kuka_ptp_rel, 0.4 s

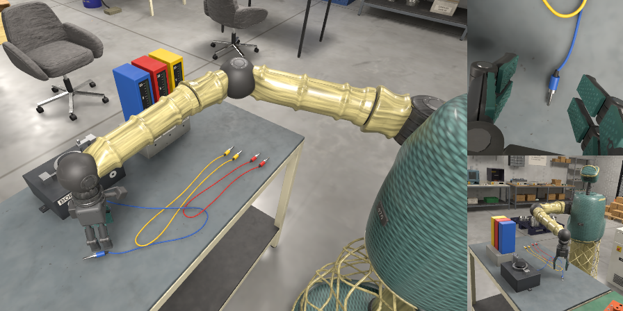R joints 96 15 78 68 98 81 -146, 909 39 79, 4 1 -100, -32 95 0, 70. Torso joints 622. Camera 551 473 804, 3 -73 -68, -100 -7 4

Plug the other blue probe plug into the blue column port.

PTP_REL {A1 -0.19, A2 -0.69, A3 0.04, A4 0.63, A5 -0.40, A6 -0.39, A7 -3.29}
